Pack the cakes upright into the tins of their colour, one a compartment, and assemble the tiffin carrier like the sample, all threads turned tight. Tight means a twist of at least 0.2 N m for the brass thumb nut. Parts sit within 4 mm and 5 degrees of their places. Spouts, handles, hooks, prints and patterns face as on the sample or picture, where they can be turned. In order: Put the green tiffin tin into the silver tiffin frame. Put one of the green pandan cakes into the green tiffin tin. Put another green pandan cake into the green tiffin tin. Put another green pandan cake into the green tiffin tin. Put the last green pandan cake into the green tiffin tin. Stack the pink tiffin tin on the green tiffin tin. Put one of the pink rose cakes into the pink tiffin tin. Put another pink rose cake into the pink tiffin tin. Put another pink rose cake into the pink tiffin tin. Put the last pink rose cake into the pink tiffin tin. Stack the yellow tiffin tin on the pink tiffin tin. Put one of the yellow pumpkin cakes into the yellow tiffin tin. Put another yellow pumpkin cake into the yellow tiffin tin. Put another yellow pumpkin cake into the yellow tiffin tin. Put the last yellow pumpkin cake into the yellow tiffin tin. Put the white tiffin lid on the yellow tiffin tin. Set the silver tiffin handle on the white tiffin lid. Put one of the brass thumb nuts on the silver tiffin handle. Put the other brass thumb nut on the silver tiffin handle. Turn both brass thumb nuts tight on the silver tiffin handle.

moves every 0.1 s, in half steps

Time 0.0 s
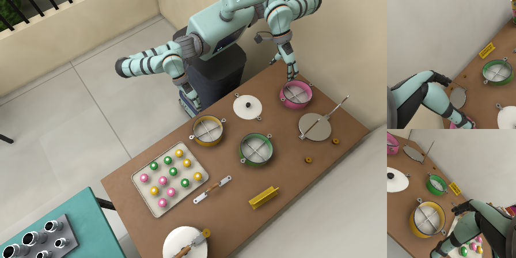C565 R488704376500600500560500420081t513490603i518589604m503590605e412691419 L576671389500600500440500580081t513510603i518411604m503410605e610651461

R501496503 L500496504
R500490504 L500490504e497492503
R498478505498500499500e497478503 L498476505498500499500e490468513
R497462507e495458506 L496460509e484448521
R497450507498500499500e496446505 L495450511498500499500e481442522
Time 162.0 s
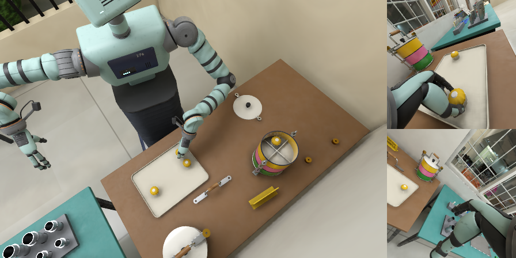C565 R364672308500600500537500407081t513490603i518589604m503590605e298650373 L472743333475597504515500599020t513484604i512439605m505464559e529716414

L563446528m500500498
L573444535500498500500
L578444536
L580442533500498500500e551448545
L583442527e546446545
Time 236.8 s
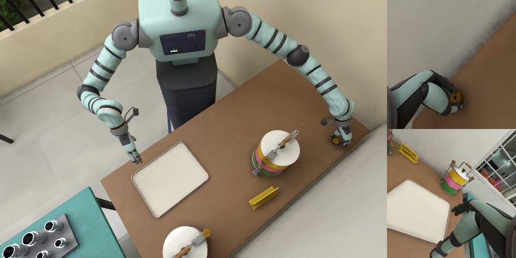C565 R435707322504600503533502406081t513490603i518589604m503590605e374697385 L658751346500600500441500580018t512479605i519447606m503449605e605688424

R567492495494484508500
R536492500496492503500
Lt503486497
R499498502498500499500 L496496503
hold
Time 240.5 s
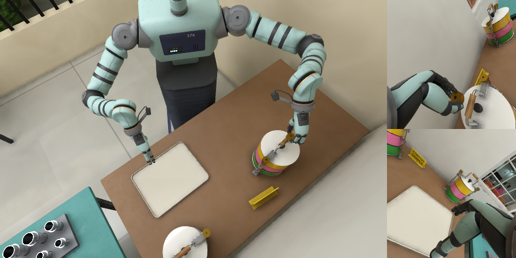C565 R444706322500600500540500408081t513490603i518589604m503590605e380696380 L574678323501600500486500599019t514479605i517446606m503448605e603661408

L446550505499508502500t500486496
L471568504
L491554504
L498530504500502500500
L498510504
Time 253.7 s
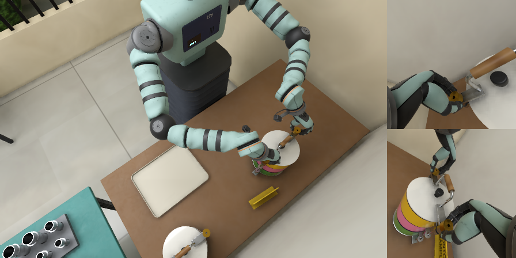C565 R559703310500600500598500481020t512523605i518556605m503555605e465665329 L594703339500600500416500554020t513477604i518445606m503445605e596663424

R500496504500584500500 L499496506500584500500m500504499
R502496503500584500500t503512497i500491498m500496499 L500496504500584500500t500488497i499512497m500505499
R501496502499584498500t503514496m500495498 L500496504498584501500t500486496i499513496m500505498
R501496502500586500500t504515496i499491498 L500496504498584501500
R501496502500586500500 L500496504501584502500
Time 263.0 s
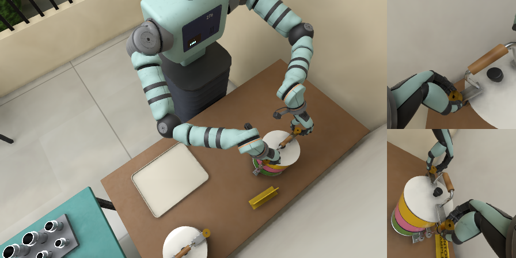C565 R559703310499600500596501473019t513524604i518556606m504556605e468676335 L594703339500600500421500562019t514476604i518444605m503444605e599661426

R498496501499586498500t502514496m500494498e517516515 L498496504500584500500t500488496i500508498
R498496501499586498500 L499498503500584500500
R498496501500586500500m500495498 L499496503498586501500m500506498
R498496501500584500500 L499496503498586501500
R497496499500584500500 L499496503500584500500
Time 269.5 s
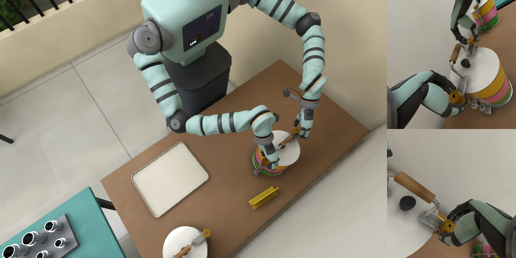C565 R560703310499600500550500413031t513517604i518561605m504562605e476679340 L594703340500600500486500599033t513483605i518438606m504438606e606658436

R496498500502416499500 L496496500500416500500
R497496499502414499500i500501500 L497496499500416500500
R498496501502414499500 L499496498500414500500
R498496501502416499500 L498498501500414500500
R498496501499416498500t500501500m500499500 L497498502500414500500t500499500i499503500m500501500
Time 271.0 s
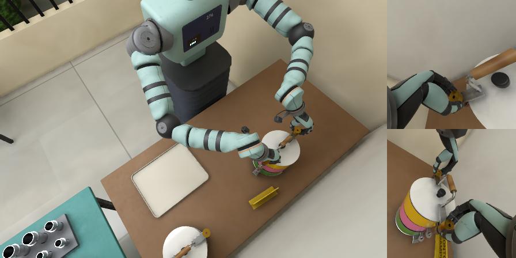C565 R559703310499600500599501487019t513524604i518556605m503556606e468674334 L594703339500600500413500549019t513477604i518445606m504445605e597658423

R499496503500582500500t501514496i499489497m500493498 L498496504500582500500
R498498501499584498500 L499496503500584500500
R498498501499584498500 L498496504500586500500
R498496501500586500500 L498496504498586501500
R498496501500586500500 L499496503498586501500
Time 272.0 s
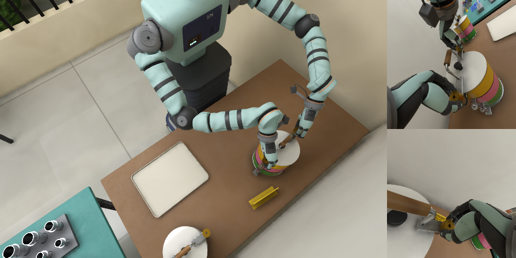C565 R560703310499600500514500401019t514524605i518556605m503555606e484677344 L594703340500600499524501597019t514477604i517445606m503446605e605660435

hold
R496496500500500500500t499515495m501494498 Lt499486496
hold
Rt499514496i499491498 Lm500503499
Rt500507498i500496499m500497499 Lt499493499i500506499m500501500
Rt501500500i500501500m499500500 Lt500501500i500499500m500499500
Rt500499500m500501500
Rt500499500i500502500m500502500 Lt500502500i500498500m500498500
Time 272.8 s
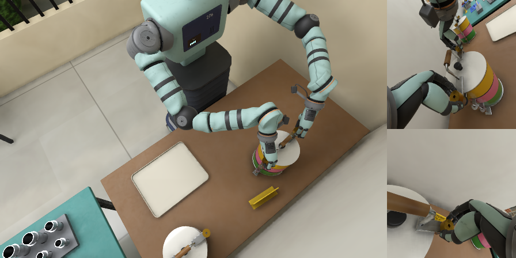C565 R559703310500600500514500401023t514522605i518558606m503557606e484677344 L594703340500600499525501597023t514479605i518443606m503444605e605660435

Rt500498500i500502500m500502500 Lt500502500i500498500m500498500
Rt500497500i500503500m500504500 Lt500503500i500497500m500496500
Rt499494500i500505500m500505500 Lt499504500i500496500m500495500
Rt499496500i500503500
hold
Ri499500500
hold
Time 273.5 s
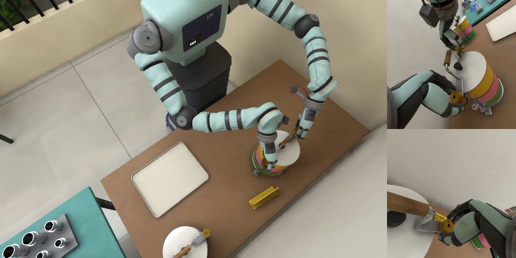C565 R559703309500600500514500401033t513517605i518562606m503562606e484677344 L594703340500600499525501597032t513483605i518438606m503438605e605660435

hold
R499498503500488500500 L497496502500488500500
R499498503500468500500 L497496502500468500500
R497496502502448499500 L497496502500448500500
R494496502502428499500 L496496500500428500500
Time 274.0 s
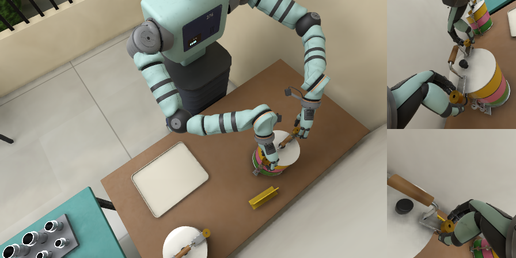C565 R560703310499600500543500410033t513517605i517562606m503562606e478677340 L594703340500600500494500600032t513483605i518438606m503438605e606659436

R494498502500418500500 L497496499500418500500
R497496502502416499500 L497496499500416500500
R498496501502414499500 L497498499500414500500
R498498501502414499500 L497496499500414500500
R497498502502416499500 L498496501500416500500e462492444
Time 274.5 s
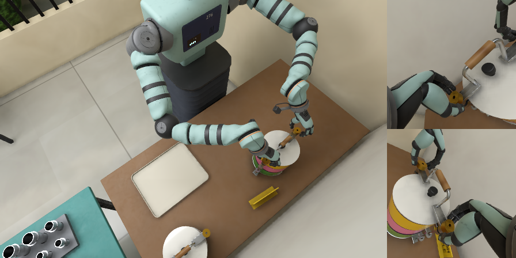C565 R559703310499600500595501469033t513517605i517562606m503562606e467674334 L594703339499600499424500564032t513483605i518438606m503438605e601658428

R496496500502416499500t500501500i500498500m501498500 L498496501502416499500t499498500i500503499
R498494501502434499500t500506500i500494500m501494500 L497498502502434499500t499494500i500508499m500505500
R499494503501464497500 L498498504500462500500i500506500
R499496503499484498500t500505500i500494500m500494500 L499496506500484500500t500494500i500505500m500505500
Rt500505499i500499499m500498499 L498496504t501500500i500499500m500505500
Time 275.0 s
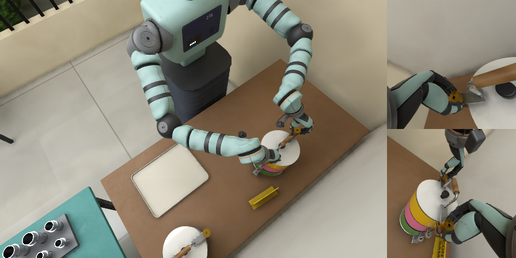C565 R559703310500600500599500511023t513522605i517558606m504557606e470671333 L594703339500600499404500528022t512478605i518444606m503443605e594656419

Rt499504500 Lm500505500
Rt500503499i500495499m500497499 Lt500497499i500503499m500500499
R498496504500512500500t501508498i500490499m500494499 L498496504500512500500t500491498i500507499m500501499
R498498504500532500500t501513496i500487497m500492498 L498498504500530500500t501488497i500509498m500503498
R498498504501554502500t502514496 L498496504500552500500
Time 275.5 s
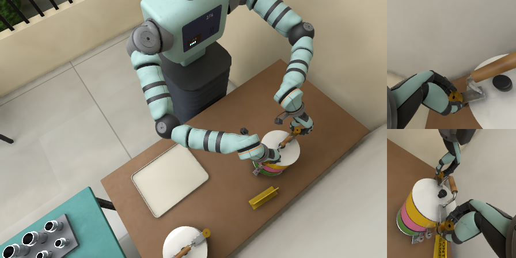C565 R559703310500600500600500494019t512524604i518556606m503556606e468672333 L594703339500600500410500543020t513477604i518444605m503445605e595657421

R497498502501572502500 L498496504500572500500
R498498501498582501500e503514508 L499496503500582500500
R498498501498586501500 L499496503500584500500t500488497i499509497m501504499
R498498501500586500500 L499496503500586500500t500486496i499510497
R498498501499586498500 L499498503498586501500t500485496i499511497
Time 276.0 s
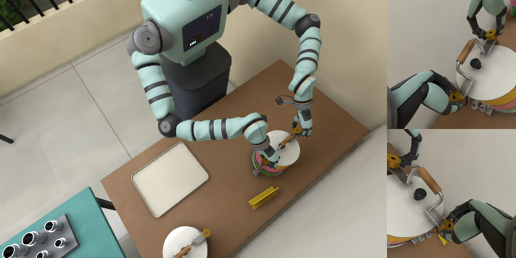C565 R559703310500600501566501425019t513524604i519555605m503555606e470675335 L594703340501600500467500595019t513477604i518445605m504445605e604658433

R498496501497586499500 L499496503498586501500
R498496501498586501500 L499496503500584500500
R498498501498566501500 L499496503500564500500
R497496502498536501500 L498496501499536503500t501487496
R497496502498516501500t501507498i499496499m500498499 L498496501501516502500t500494499i500505499m500502500
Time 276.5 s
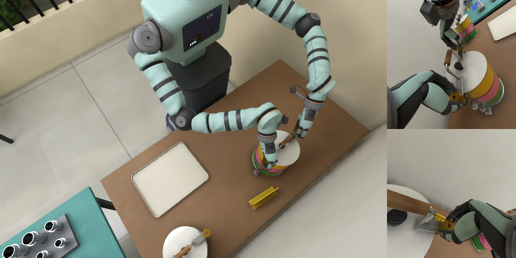C565 R560703310500600500515500401019t513524604i519555605m503555606e483677342 L594703340500600499523501597019t514477604i518444605m504445605e605659435

Rt501500500i500501500m500501500 Lt499500500i500499500m500499500
Rt500499500 Lt499501500
Rt500499500i500501500m500502500 Lt499501500i500499500m500498500
Rt500498500i500502500m500502500 Lt500502500i500498500m500498500
Rt500497500i500503500m500503500 Lt500503500i500497500m500496500
Rt500495500i500505500m500505500 Lt500505500i500496500m500496500
Ri499503500
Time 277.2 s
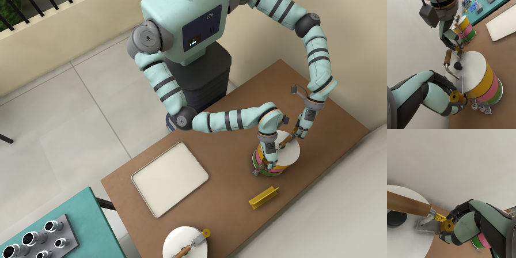C565 R560703310500600500514500401028t513519605i519560606m503560606e483677343 L594703340500600500524500597028t513481605i518440606m504440605e605659435

Lm500498500
Lt500501500
hold
hold
R497496502500488500500 L498498501500488500500
R497496502500470500500 L498498501500470500500
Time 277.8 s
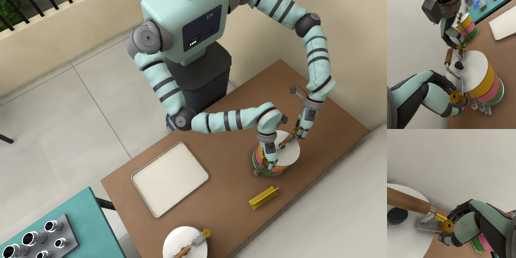C565 R560703310499600500521500402033t513517605i518562606m503562606e482677342 L594703340500600500517500598033t513483605i518438606m504438605e605659435

R497498502502448499500 L497496502499448498500
R497498502502428499500 L497496502499428498500
R496496500500418500500 L496496500500418500500
R496496500500414500500 L494496499500416500500
R498496501502414499500m500500499 L497496499500414500500
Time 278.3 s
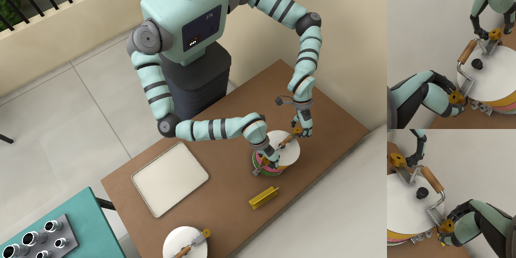C565 R559703310499600499580501440033t513517605i518562606m503562606e470675335 L594703340500600500449500586033t513483605i518438606m504438605e605656433

R497496499502416499500 L498498501500414500500
R497496499502416499500 L498498501500414500500
R498496501502414499500t500501500i500499500 L498498501500416500500t500499500i499502500m500501500e454492442
R499494503501434497500t500505500i500494500m500495500 L498496501500434500500t500494500i499507500m500505500
R499496503501464497500 L498496504500462500500
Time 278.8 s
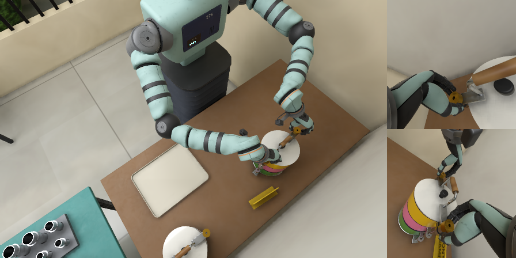C565 R559703310500600500600500507028t513519605i518559606m503560605e469671333 L594703339500600499405500531026t513480605i517442606m504441605e595655420

R498496504500486500500t500505500i500494500 L499498506502486499500t500495500i500507500m500505500
Rt499504500i500499499m500495500 L498496504502496499500t500495500i500503500m500505500
Rt499504500i500499499 L498496504t499500500i500502499m500505500
R497496502500500500500t500504500m501500500 Lt500496499i500506498m500501499
R497498502500512500500t500504499i500495499m501499499 L498498504500512500500t501490497i500510497m500502498
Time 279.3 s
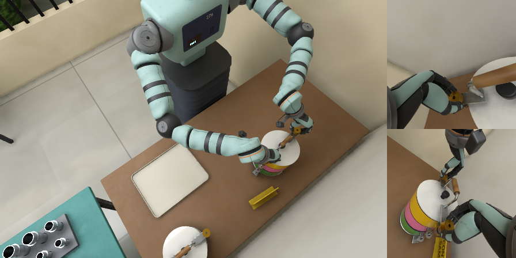C565 R559703310500600500600500509022t513523605i518558605m503557606e469671333 L594703339500600500404500529021t513478605i518444606m503444606e593655418

R498498501500530500500t501509497i499491498m501497498 L498496504500532500500t501485496i499513497m500504498
R499496503500552500500t501513496i499488497m500494498 L498496504500554500500t501485495i499513496m500505498
R499496503498572501500t501511497i499490498m500495499 L499496506500572500500t500486496
R499496503498582501500t502509497i500491498m500497499 L499496506500582500500
R499496503500584500500t502510497m500497499 L500496504499584503500
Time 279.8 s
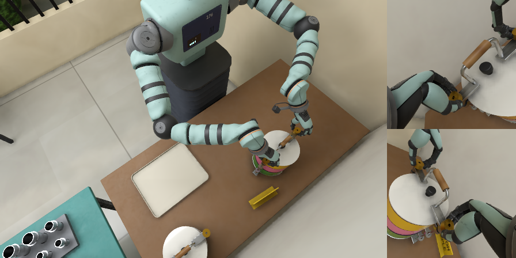C565 R559703310499600500587501450019t512524604i518556605m503555605e466672333 L593703339500600500438500579018t515476604i518446606m503445605e602656428

R499496503500584500500t502512496i499489497 L500496504499586503500
R499496503500586500500t502513496m500497499e546514523 L500496504500586500500
R499496503499586498500 L500496504500586500500
R501496502499586498500 L502496503498586501500
R500496500500566500500t502511497i499490497 L502496503498566501500
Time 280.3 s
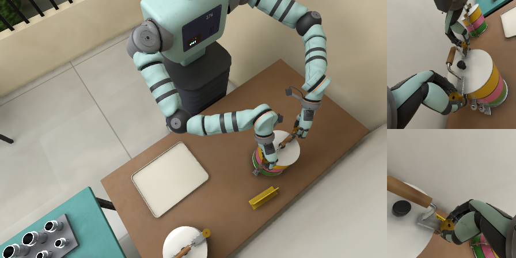C565 R559703310500600500525500403019t512524604i518556605m503555604e479675339 L593703340500600500514500599018t515476604i518446605m503445605e606657435

R498496501498536501500t503514496 L502496503497536499500t498487496i500511497
R498496501498514501500 L501496502498516501500
R498496501500504500500
L501496502500500500500
hold
Rt503513496 Lt497487496i499510497
Rt501506499i500496499m500499500 Lt499494499i499505499m500502500
Rt500499500i500501500m500501500 Lt500501500i500499500m500499500
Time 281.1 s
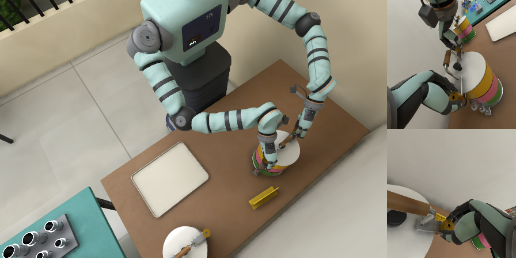C565 R559703310500600500514500401020t512522604i518556605m503555605e483675342 L593703340500600499525501597020t515477605i519445606m503444605e605658435

hold
Rt500499500i500502500m500502500 Lt500502500i500499500m500498500
Rt500499500i500502500m500503500 Lt500502500i500498500m500498500
Rt500497500i500503500m500504500 Lt500503500i500497500m500497500
Rt501495500i500504500m500504500 Lt499505500i499493499m500496500
Rt501496500m500503500
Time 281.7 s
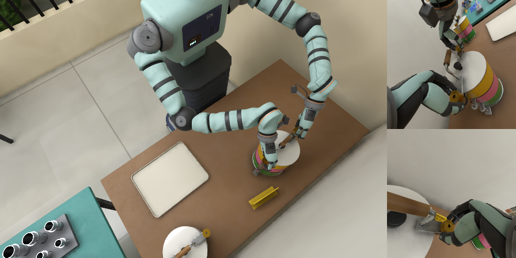C565 R560703309500600500514500401030t512518604i518561605m503560605e483675342 L594703340500600499524501597030t514482605i518439606m503440605e606658435

Rm500502501 Lt498502500i499497499
hold
R497498502500488500500m500501500 L497496502500488500500t499500500
R497498502500470500500 L498496501500470500500
R497496502500448500500 L497496499500448500500
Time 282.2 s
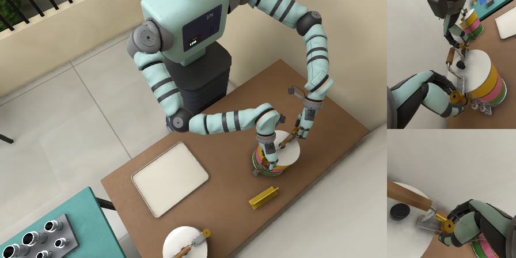C565 R560703310500600500530500405033t513516604i518562605m503561605e480675340 L594703340500600500508500600032t513483605i518438605m503438605e606657436

R497496502500428500500 L496498500502428499500
R496496500502418499500 L494498502500418500500
R496496500502416499500 L496496500500416500500
R497498502502414499500 L498496501500414500500
R497498502502414499500 L498496501500414500500
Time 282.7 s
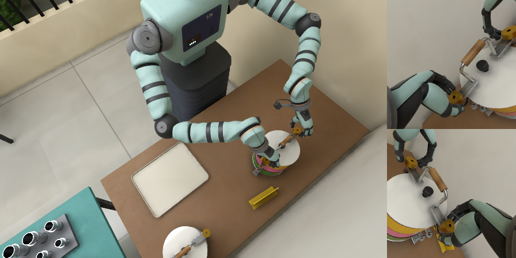C565 R559704310499600500589501454033t513516604i518562605m503562605e468673334 L594703340500600500435500576032t513483605i518438605m503438605e603655430

R497496499502416499500 L498498501500414500500e462492444
R498494501500416500500t500501500 L498498501500414500500t500499500i500499500
R498494501501434497500t500505500i500495500m500496500 L498496501500434500500t500495500i500504500m500505500
R499496503501464497500 L497496502502464499500t500495500
R499496503500484500500t500505500i500495500m500496500 L498498504502484499500t500495500m500505500
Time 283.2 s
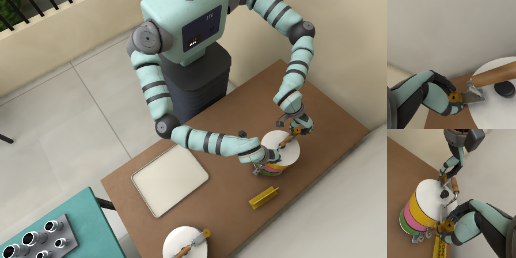C565 R559703310500600500600500509025t513520604i518558605m503558605e469670332 L594703339500600500404500529024t513479605i518441605m503443605e594654418

Rt500504500i500495500m500496500 Lt500495500i500504500m500505500
Rt500504500i500499500m500496500 Lt500498500i500504500m500505500
Rt500504500m500496500 Lt500501500m501500500
R498498504500512500500t500503499i500496499m501500500 L498498504500512500500t499499499i500499500m500501499
R498498504500532500500t500508498i499491498m500499499 L498498504500532500500t500492498i500502500m500503499
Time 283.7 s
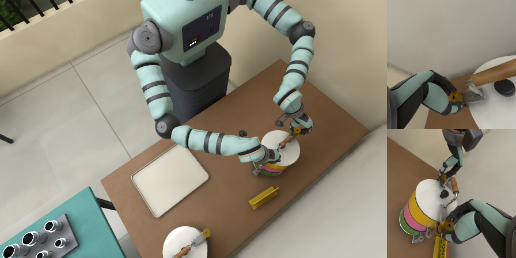C565 R559703310500600500600500503021t512523604i518557606m504556605e469670332 L594703339500600500406500535022t513478604i518443605m503444605e595654419

R498498504498554501500t501509498i499490498m500498499 L498496504500554500500t501486496i500506498m500506498
R499496503498572501500t502510497m500496498 L499496503500572500500t501484496i500509498m500506498
R499496503500582500500t503511497i500490497 L500496504498582501500m501507498
R499498503500584500500t503513496i500489496m500495498 L500496504498584501500t499486496
R501498502500584500500 L501496502500584500500
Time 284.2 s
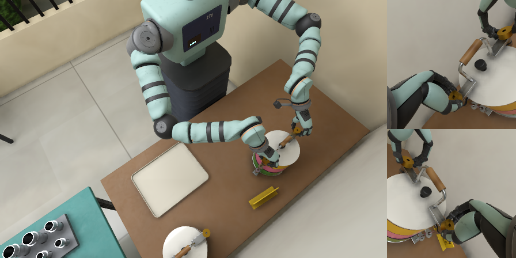C565 R559703310499600501577501437019t512524604i519556605m503555604e467671332 L593703340500600500452500588018t515476604i518445605m503445606e604656431

R500496500499586498500i499489497m500496499 L499496503500586500500
R498496501498586501500 L501496502500586500500
R498496501498584501500 L501496502498584501500
R500496500498566501500 L501496502498566501500
R498496501498536501500t502513496i499490497m500498499 L500496500498536501500t499487496
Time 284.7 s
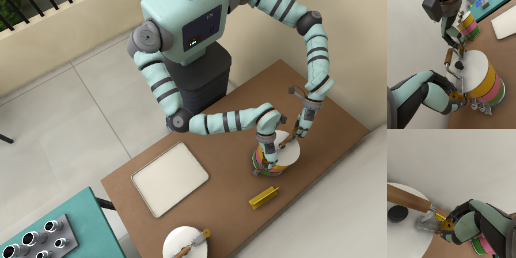C565 R559703310500600500518500402019t512523604i518555605m503554604e480673339 L594703340500600499521501598018t515476604i518445605m504445606e606657436

R498496501500516500500t501507499i499496499m500499500 L498496501500516500500t499494498i499504499m500503499
Rt501500500i500501500m500501500 Lt499500500i500499500m500499500
Rt501499500i500502500 Lt500501500
Rt501499500i500502500m500502500 Lt500501500i500498500m500498500
Rt501499500i500502500m500503500 Lt500502500i500498500m500498500
Rt500498500i500503500m500504500 Lt500503500i500497500m500497500
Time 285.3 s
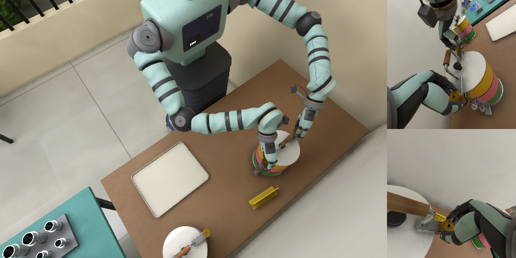C565 R559703310500600500514500401024t512521605i518558605m503557605e482673340 L594703340500600499525501597023t515478605i518442605m503443606e606657435

Rt500496500i500504500m500504500 Lt499505500i500495500m500495500
R497498502m500504501 Lt498504500i500497500
hold
Li499500500m500499499
R497496502500488500500 L498496501500488500500
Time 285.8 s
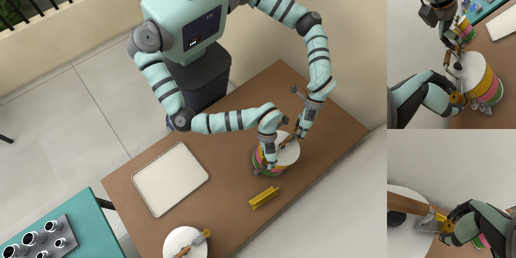C565 R559703310500600500514500401032t512517605i518562605m503562605e482673340 L594703340500600499525500597032t513483605i518439605m503438606e606657435

R498496501500468500500 L498496501500468500500
R498498501500446500500 L497496502500446500500
R497498502500428500500 L496496500500428500500
R495496503502418499500 L496496500500418500500
R494496502502416499500 L496498500500416500500
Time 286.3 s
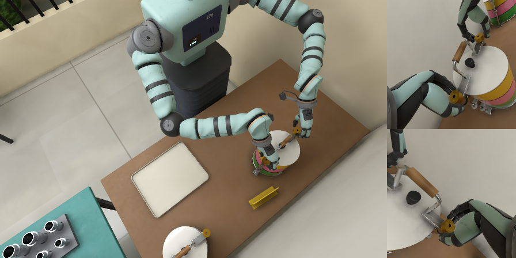C565 R559703310499600500563501423032t512517605i518562605m503562605e471672334 L594703340500600500470500596032t513483605i517439605m503438605e606654434

R496496500502416499500 L497496499500416500500
R498496501502414499500 L499498498500414500500e467492452
R498496501501414497500 L500498500500414500500
R498496501501416497500t500502500i499499500m501499500 L497496502500414500500t500499500i500501500
R498496501500436500500t500506500i499495500m501494500 L497498502500434500500t500495500i500505500m500504500
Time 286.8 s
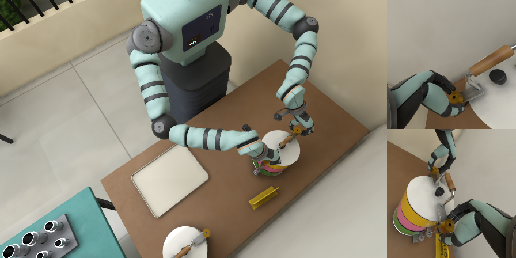C565 R559704310500600500600500493032t512517605i518561605m503562605e467669332 L594703339500600499410500544032t513483605i517439605m503438605e597653421

R499494503500464500500 L499496503500464500500
R500496504500484500500t500505500i500495500m500494500 L498498504500484500500t500495500i500505500m500504500
Rt500505500i500499500m500499500 Lt500495500i500505500m500504500
Rt501500500i500498500m500499500 Lt499500500i500505500m500504500
Rt501505499i500495499m500497499 L498496504i500500499m500504501
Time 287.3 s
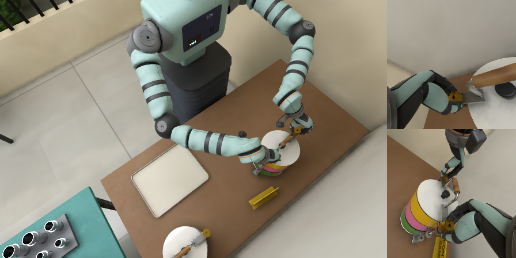C565 R559703310500600500599500510022t512522605i517558606m504557606e469668332 L594703339500600499404500528022t513478605i518444606m503443605e594653418

R499496503500512500500t501511497i500491498m500495498 L498496504500512500500t500498499i500503499m500499500
R499496503500530500500t501515496i500489497m500494498 L498498504500532500500t500491498i500506498m500501499
R498496504500552500500 L499498506500554500500t501486497i500510498m500503498
R499496503500572500500t502515495i499489497m500493498 L499496506500572500500t500489497i500509498
R499496503500582500500e502508503 L500496504500582500500t500488497i499510498m500504499e537500547
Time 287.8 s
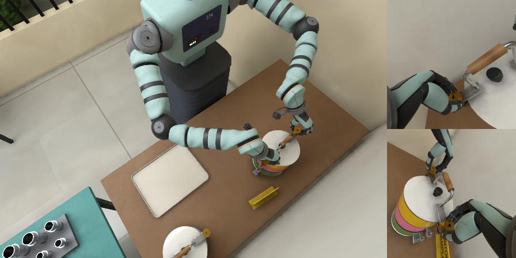C565 R559703310499600501596501473019t512524604i518556606m503555605e466669331 L593703339500600500421500562019t514476604i518445606m503444605e600654425

R499496503498586501500 L500496504500584500500t500487497i499511497
R499496503498586501500 L500496504500584500500t500486496i499511497m500505499
R499496503499584498500 L500498504500586500500m500505498
R498496501499584498500 L502498503500586500500
R500496500500586500500 L502496503500584500500
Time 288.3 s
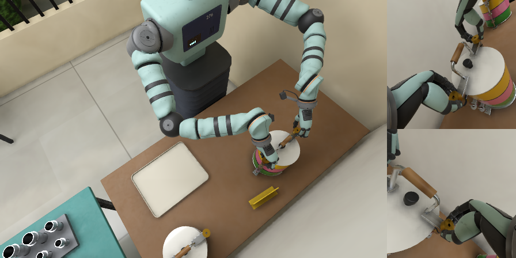C565 R559703310500600500546500411019t513524604i518556606m503554605e474671335 L593703340501600500492500600019t514476605i518445606m503444605e607654435

R500496500500566500500 L501496502498566501500
R498496501498536501500 L501496502498536501500
R498496501498516501500 L500496500500514500500
Rm501496498
L498496501500502500500
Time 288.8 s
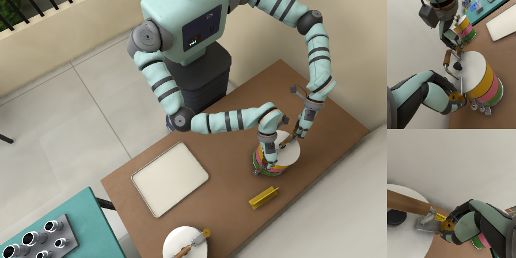C565 R559703310500600500514500401019t512523604i518555605m503554605e482672339 L594703340500600499524501597019t514476605i518445606m503445605e606656435

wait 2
Rt502515496i499491497m500496499 Lm501504499
Rt501507499i500496499m500498500 Lt499494498i500505498m500502499
Rt500499500i501500500m500500499 Lt500501500i500499500m499500500
Ri500501500m500501500 Lm500499500
Rt500499500i500502500m500502500 Lt500501500i500498500m500498500
Rt500499500i499503500m500503500 Lt500501500i500498500m500497500
Rt500497500i500504500m500504500 Lt500503500i500497500m500496500
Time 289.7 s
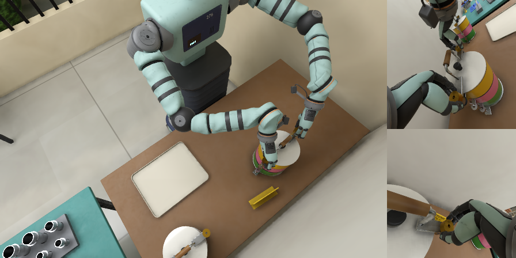C565 R560703310500600500514500401025t512520605i518558606m504557605e482672339 L594703340500600499525501597024t514479605i518442606m503442605e606656435

Rt500495500i500505500m500506500 Lt499506500i500494500m500496500
Rt501497500 Lt499504500i500496500
Ri500502500 Lm501498500
hold
R497496502500488500500 L497498502500488500500t499500500
